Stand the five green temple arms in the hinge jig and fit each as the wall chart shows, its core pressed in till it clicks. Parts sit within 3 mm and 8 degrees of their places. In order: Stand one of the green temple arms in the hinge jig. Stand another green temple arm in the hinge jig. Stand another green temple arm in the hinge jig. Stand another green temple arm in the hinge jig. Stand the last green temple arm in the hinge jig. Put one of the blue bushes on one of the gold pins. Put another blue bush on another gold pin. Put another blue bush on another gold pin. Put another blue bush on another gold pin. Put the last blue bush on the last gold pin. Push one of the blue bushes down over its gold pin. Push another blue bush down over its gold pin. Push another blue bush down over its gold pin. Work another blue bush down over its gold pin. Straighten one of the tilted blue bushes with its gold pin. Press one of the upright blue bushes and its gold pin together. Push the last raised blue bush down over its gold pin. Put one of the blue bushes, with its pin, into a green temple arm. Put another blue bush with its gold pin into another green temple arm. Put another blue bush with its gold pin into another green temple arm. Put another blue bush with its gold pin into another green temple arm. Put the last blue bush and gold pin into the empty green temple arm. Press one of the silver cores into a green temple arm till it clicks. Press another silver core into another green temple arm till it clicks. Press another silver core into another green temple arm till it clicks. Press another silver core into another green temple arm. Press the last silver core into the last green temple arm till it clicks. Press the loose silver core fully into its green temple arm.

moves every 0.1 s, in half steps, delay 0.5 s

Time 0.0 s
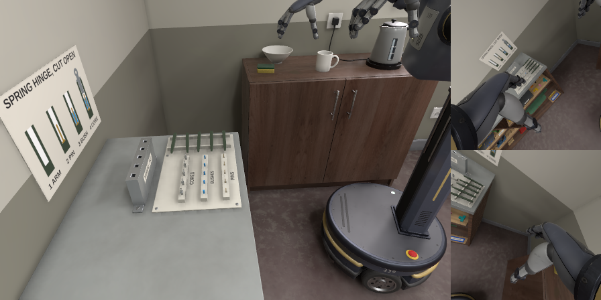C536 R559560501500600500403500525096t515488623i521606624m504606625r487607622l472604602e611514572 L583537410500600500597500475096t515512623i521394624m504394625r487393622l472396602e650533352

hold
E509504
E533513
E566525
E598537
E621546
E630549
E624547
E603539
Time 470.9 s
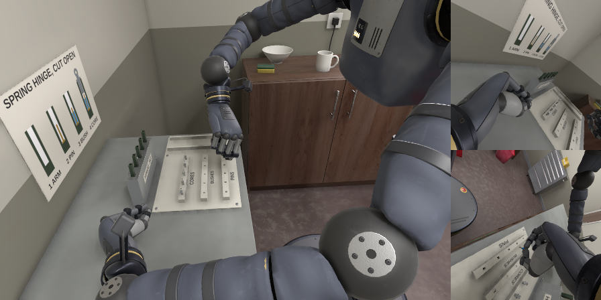C536 R495608394470594484548501412000t518538606i519552608m507544567r490542560l479540554e519552497 L455608349530534589595500468000t513460623i521451625m504451625r488449622l472447610e537567296

R504506500488506535500
R502506502486508535500
R500506502486508537500
R502506500488506537500
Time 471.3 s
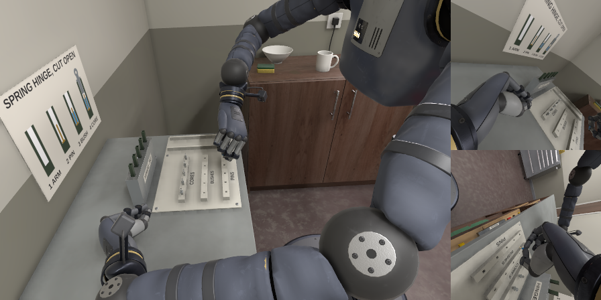C536 R495609394446582479537501407000t518538606i519552608m507544567r490542560l479540554e528557502 L455608349530534589595500468000t513460623i521451625m504451625r488449622l472447610e537567296

R502508498488506535500
R500510498488508535500t500503498
R500512498490508535500t500504498
R502516500490506535500m500500499r500500499l500500499
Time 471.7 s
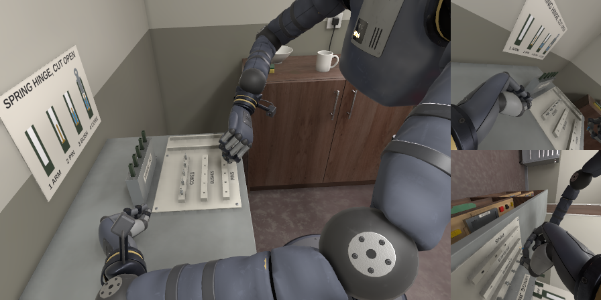C536 R494609394428565476532501405000t518538606i519552608m507544567r490542560l479540554e541568504 L455608349530534589595500468000t513460623i521451625m504451625r488449622l472447610e537567296

R502522500492506533500i501497499l500501499
R502524500494506528500m500500498r500501498
R502522500495504520500l500501499
R502518502499502510500t501502498i500498499m499500500
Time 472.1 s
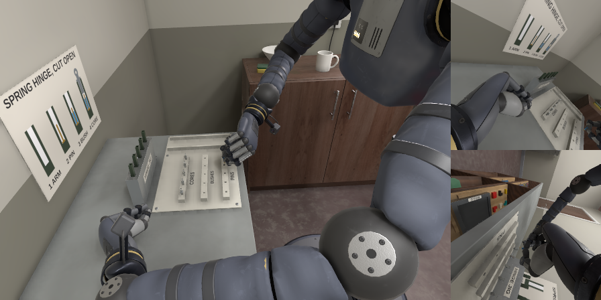C536 R494610394411539475527499404000t517538606i519552608m507544567r490542560l479540554e560579501 L455608349530534589595500468000t513460623i521451625m504451625r488449622l472447610e537567296

R500514500500502504500m500500501r500499501l501499501
R500510500m500500502r500499502
R500506500
hold
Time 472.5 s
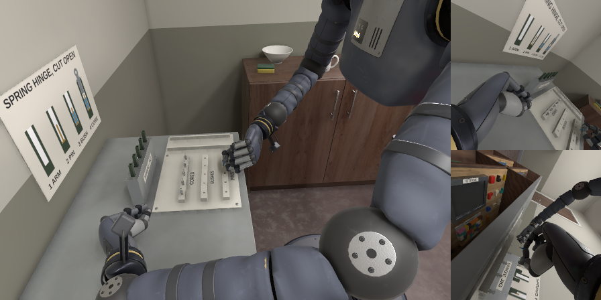C536 R494614394405521477524499403000t517538606i520552608m507544566r490542558l478541553e580588491 L455608349530534589595500468000t513460623i521451625m504451625r488449622l472447610e537567296

hold
hold
hold
hold
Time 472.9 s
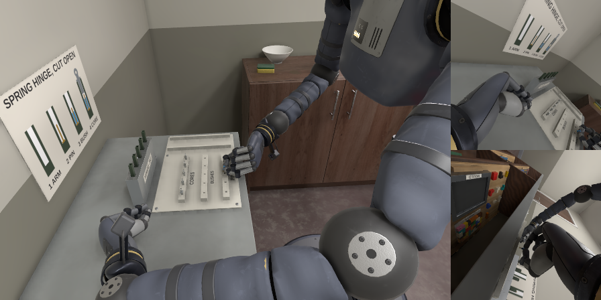C536 R494617394404517478523500403000t518538605i519552608m507544567r490541560l479540554e583589488 L455608349530534589595500468000t513460623i521451625m504451625r488449622l472447610e537567296

hold
hold
hold
hold
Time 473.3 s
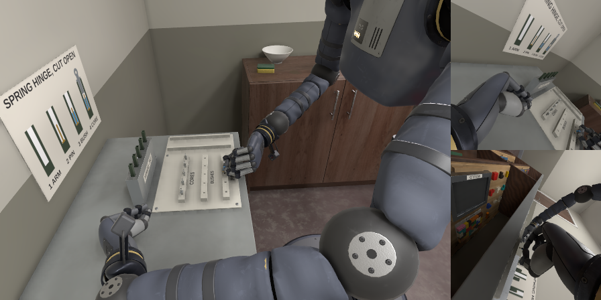C536 R494617394404518478523500403000t518538605i519552608m507544567r490541560l479540554e583589488 L455608349530534589595500468000t513460623i521451625m504451625r488449622l472447610e537567296

hold
hold
hold
hold
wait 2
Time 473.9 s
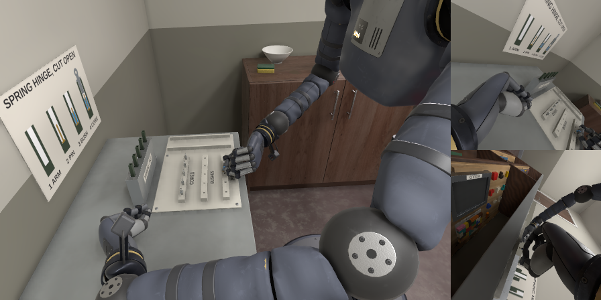C536 R494617394404518478523500403000t518538605i519552608m507544567r490541560l479540554e583589488 L455608349530534589595500468000t513460623i521451625m504451625r488449622l472447610e537567296

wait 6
Lt501498499
hold
hold
hold
R500500500500500496500
R500500500502500492500
R498498502503500486500
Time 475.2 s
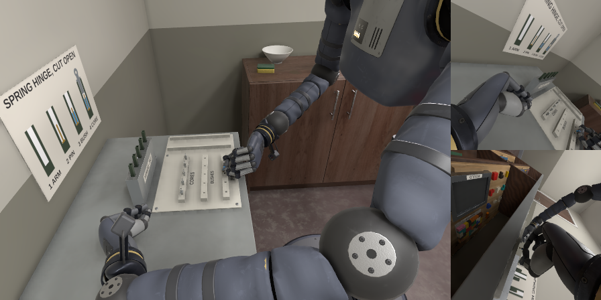C536 R494617394404518478523500403000t518538605i519552608m507544567r490541560l479540554e583589488 L455608349530534589595500468000t513461623i521451625m504451625r488449622l472447610e537567296

R500500500505498480500t500502500m500500501l500500501
R500500502505498478500
R500500502505500478500
R502500500503500482500
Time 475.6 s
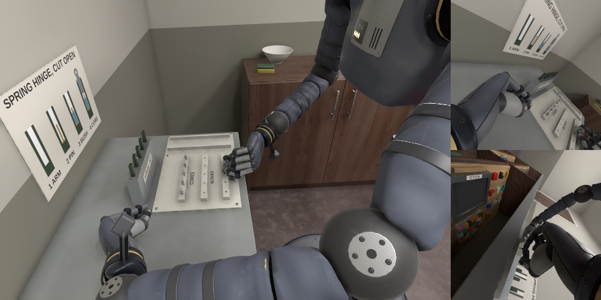C536 R494617394405520478523500403000t518538605i519552608m507544567r490541560l479540554e581589490 L455608349530534589595500468000t513461623i521452625m504451625r488449622l472447610e537567296

R502500500503500488500
hold
hold
hold
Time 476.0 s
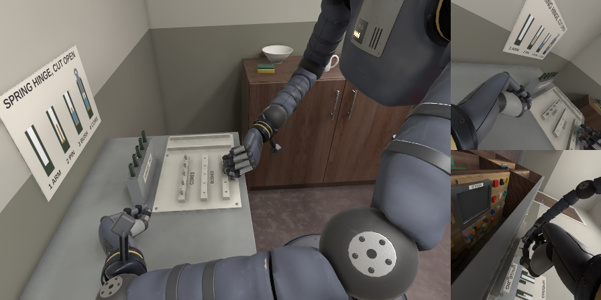C536 R494617394409536478523499403000t518538606i519552608m507544568r490541560l478540555e568584497 L455608349530534589595500468000t513461623i521452625m504451625r488449622l472447610e537567296

hold
hold
hold
hold
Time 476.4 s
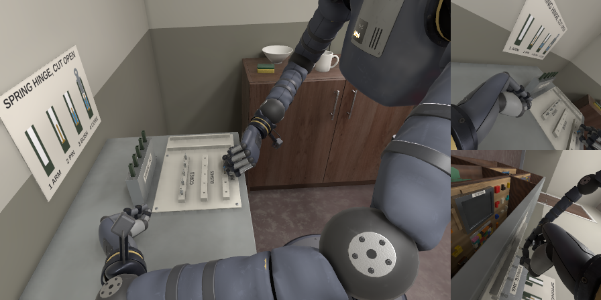C536 R495617394411541479523499403000t518538606i519552608m507544568r490541560l478540555e564582498 L455608349530534589595500468000t513461623i521452625m504451625r488449622l472447610e537567296

hold
R500502502
Lt501497499
R500504500
R500504500
R500504500
R500504500
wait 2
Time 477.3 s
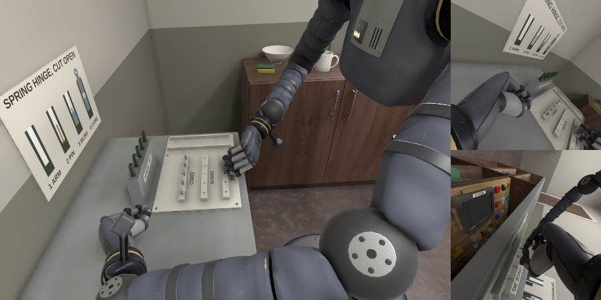C536 R494618394411541479523499403000t518538606i519552608m507544568r490541560l478540555e565582498 L455608349530534589595500468000t513460623i521451625m504451625r488449622l472447610e537567296

hold
hold
hold
hold
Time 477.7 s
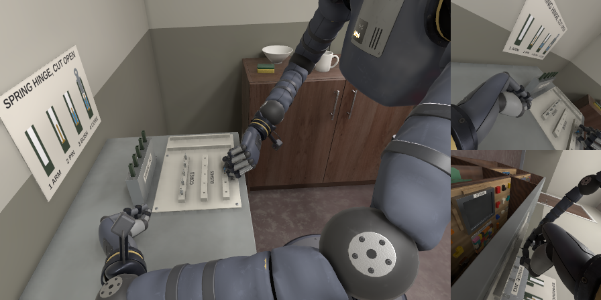C536 R494619394411541479523499403000t518538606i519552608m507544568r490541560l478540555e565583498 L455608349530534589595500468000t513460623i521451625m504451625r488449622l472447610e537567296

hold
Li500499500
hold
hold
R500502500
R500504500
R500504500
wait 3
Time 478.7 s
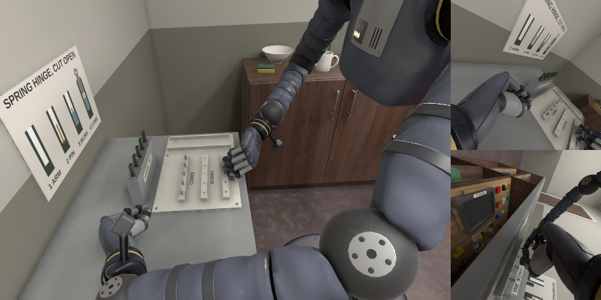C536 R494619394411541479523499403000t518538606i519552608m507544568r490541560l478540555e565583498 L455608349530534589595500468000t513461623i521452625m504451625r488449622l472447610e537567296

hold
Rt500501500i500499500 Li501498500
Rt500498500i500501500
Rt500497500i500503500
Rt500495500i499507500m500500501r500500501
Rt500495500i499509500m500500502r500500502l500500502
Rt500497500m500499504l501499503
Rm500499504r500500502
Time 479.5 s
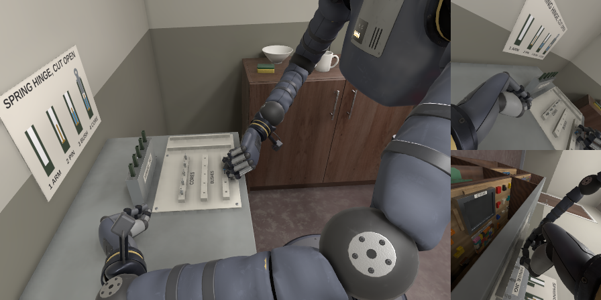C536 R494619394411541479523499403000t518538606i519552609m507544568r490541560l478540555e565583498 L455608349530534589595500468000t513461623i521452625m504451625r488449622l472447610e537567296

Rm500500503r500500502l500499502
Rm500500502r500500502l500500502
Rr500500502
Ri500499499
